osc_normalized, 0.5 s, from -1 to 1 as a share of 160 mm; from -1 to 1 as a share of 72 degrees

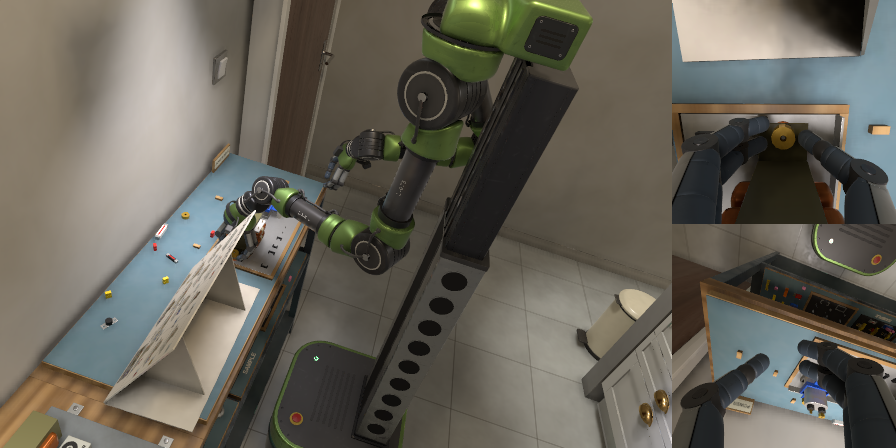R 288 -262 143, 34 0 -94, -38 91 -14, 29, tips 0 -24 145, 12 22 146, -12 22 147. L 459 91 53, 0 15 -99, 100 -10 -2, 30, tips 0 23 145, 12 -23 146, -12 -24 146. Base. Camera 139 1050 1021, 5 -78 -62, -95 -23 21

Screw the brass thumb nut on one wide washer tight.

[0.000, 0.000, 0.000, 0.000, 0.000, 0.000, 0.54, 0.000, 0.000, 0.000, 0.000, 0.000, 0.000, 0.000, 0.000, 0.000, 0.004, 0.000, -0.006, 0.004, -0.012, 0.059, 0.62, 0.000, 0.045, 0.019, 0.000, 0.001, 0.010, 0.000, 0.001, 0.011, 0.000, 0.000, 0.000]
